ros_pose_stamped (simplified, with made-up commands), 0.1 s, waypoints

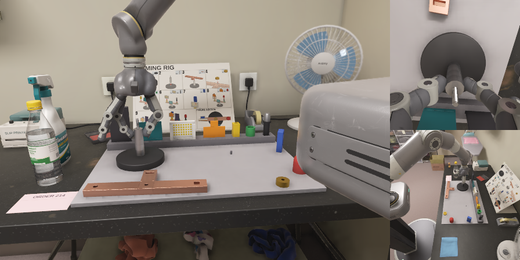R 686 214 107, 1 3 -100, 29 96 4, 21, tips 0 -24 176, 30 95 176, 0 20 178, -30 98 175. Camera -33 357 330, 87 -39 -30, -42 -91 -2
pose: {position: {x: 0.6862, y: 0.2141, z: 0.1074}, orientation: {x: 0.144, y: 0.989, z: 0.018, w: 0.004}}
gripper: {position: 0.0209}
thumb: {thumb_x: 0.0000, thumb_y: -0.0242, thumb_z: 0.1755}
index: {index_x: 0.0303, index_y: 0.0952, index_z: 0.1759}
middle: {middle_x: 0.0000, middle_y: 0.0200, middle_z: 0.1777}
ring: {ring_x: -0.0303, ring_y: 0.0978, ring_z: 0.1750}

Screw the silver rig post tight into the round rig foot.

pose: {position: {x: 0.6849, y: 0.2147, z: 0.1074}, orientation: {x: 0.262, y: 0.965, z: 0.017, w: 0.006}}
gripper: {position: 0.0070}
thumb: {thumb_x: 0.0000, thumb_y: -0.0146, thumb_z: 0.1720}
index: {index_x: 0.0303, index_y: 0.0947, index_z: 0.1761}
middle: {middle_x: 0.0000, middle_y: 0.0049, middle_z: 0.1722}
ring: {ring_x: -0.0303, ring_y: 0.0944, ring_z: 0.1758}
